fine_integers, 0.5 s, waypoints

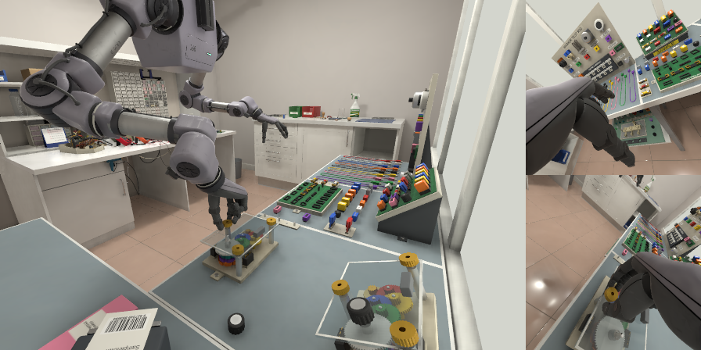R 285 -358 84, 0 -2 -100, 29 96 -1, 29, tips 15 25 124, 22 69 126, 5 69 125, -11 40 65, -27 38 59. L 289 319 189, 24 0 -97, -97 0 -24, 96, tips 15 12 123, 26 -105 124, 5 -106 125, -16 -106 122, -40 -102 103. Base. Camera 503 -867 391, -22 92 -31, 97 22 -1
28466,-35814,8425,4541,31013,-251,2867,1481,2514,12392,2244,6897,12551,500,6865,12509,-1133,4023,6549,-2708,3773,5887,28946,31945,18929,-20870,20959,-2530,9600,1502,1198,12309,2592,-10542,12444,500,-10619,12530,-1612,-10633,12168,-3972,-10202,10319,0,0,0

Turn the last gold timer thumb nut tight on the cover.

28661,-35769,8625,-8690,30252,-15,1875,1486,3093,12493,2217,6519,12578,500,6678,12541,-1141,4022,6576,-2708,3758,5928,28953,31984,18932,-20873,20960,-2532,9600,1500,1194,12310,2592,-10540,12445,500,-10616,12531,-1612,-10633,12168,-3972,-10201,10319,-5,-2,0
